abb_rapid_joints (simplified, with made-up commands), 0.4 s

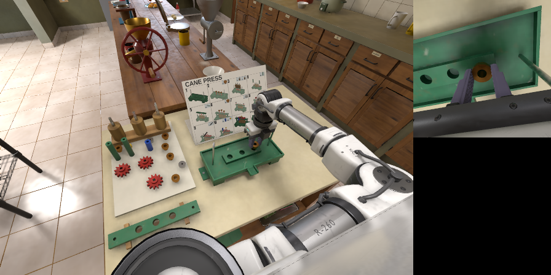R joints 93 92 -99 94 -89 81 0, 610 -398 97, 1 0 -100, 0 -100 0, 30. Torso joints 671. Base. Head -22 49. Camera 243 -29 680, 61 -25 -75, -37 -93 0
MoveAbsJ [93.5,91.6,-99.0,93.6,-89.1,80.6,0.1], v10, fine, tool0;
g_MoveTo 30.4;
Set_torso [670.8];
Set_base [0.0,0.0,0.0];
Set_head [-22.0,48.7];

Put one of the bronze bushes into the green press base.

MoveAbsJ [93.6,90.9,-99.8,93.8,-90.0,79.8,0.3], v30, fine, tool0;
g_MoveTo 0.0;
